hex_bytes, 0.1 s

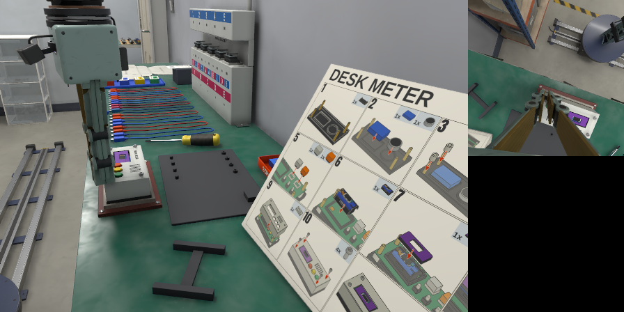R -227 267 550, 0 100 0, -51 0 86, 8. Base. Camera 346, 1 40 92, 100 -1 0

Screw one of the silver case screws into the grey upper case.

80080680080C7FF8A5EA2800800800
